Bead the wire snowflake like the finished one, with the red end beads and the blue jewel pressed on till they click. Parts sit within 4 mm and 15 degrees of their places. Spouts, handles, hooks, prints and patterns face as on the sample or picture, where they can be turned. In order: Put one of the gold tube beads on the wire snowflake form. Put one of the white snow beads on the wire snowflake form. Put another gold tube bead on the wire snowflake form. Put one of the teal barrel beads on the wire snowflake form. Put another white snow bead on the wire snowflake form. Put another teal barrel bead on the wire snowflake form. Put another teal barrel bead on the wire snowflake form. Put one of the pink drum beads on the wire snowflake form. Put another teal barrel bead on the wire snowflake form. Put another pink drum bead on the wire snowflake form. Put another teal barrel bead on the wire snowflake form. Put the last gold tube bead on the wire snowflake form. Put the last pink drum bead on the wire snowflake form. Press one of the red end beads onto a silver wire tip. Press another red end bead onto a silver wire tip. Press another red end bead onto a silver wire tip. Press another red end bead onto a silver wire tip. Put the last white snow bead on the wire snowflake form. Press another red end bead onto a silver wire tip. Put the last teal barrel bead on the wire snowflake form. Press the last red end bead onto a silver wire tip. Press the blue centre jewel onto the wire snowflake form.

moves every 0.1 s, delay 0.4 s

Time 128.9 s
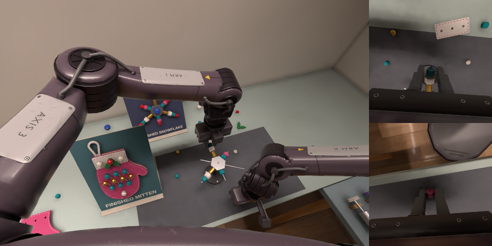C555 R553677287500600500403500478017e616567278 L525651330500600500595500530025e459555309 E502554

hold
hold
hold
hold
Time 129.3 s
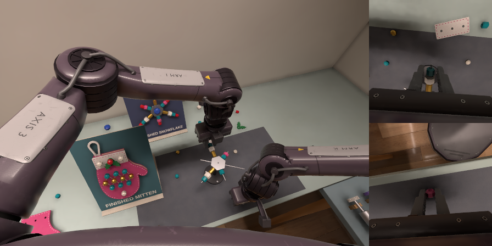C555 R553677287500600500403500478017e616567278 L525651330500600500595500530025e459555309 E502554

hold
hold
hold
hold
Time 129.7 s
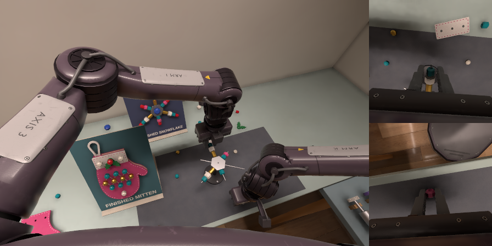C555 R553677287500600500403500478017e616567278 L525651330500600500595500530025e459555309 E502554

hold
hold
hold
hold
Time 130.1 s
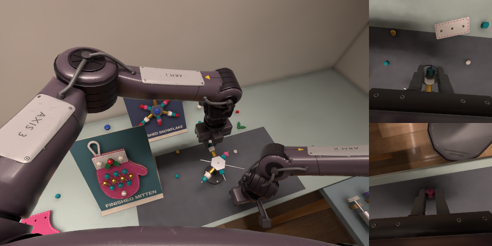C555 R553677287500600500403500478017e616567278 L525651330500600500595500530025e459555309 E502554

hold
hold
R499492499 L498495499
R498484499500498499500 L497491499e501491501
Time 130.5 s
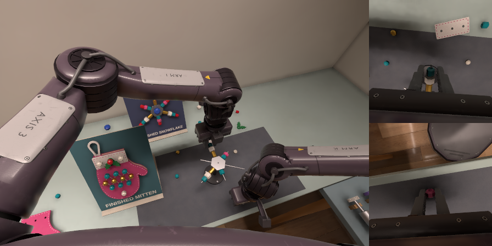C555 R553677287500600500403500478017e616567278 L525651330500600500595500530025e459555309 E502554

R495480500500489499500 L493485501500499500500e497484501
R493481500500479500500e497488508 L487482504500499500507e492483503
R493485500500470500500 L477482509500498500500e483479502
R493488501500464500500 L467485513500497500500e476481502
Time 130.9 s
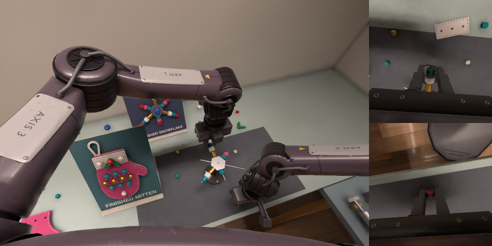C555 R553674287500600500403500477017e616567278 L525649330500600500595500530025e459554309 E502554

R493490500500462500500 L457489517e468486501
R494491500500461500500 L448492520
R494492499500461499500 L442495520501500500500
R494492500500462500500 L440498517502501500500
